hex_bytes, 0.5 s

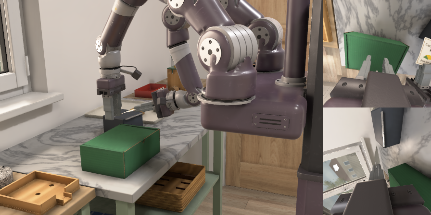R -92 370 1369, -91 26 33, 23 96 -14, 0. L -165 345 1216, 1 100 1, 42 -2 91, 36. Base. Camera 503, -1 26 97, 100 2 0

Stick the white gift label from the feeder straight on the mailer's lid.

2108716717F56F47A4FF88007F68008008008009F1800800800
